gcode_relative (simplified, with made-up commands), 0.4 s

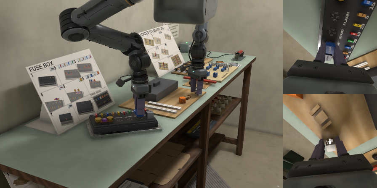R 43 -490 36, 0 0 -100, 80 -60 0, 36. L 181 -6 83, 0 0 -100, 60 -80 0, 27. Base. Camera -314 1338 649, 32 -89 -33, -94 -34 1

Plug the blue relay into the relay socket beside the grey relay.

T1 G91 G1 X0.3 Y-0.2 Z-7.8
T2 G91 G1 X-0.3 Y1.1 Z-10.7 A0.0 B0.0 C0.0 S0.0
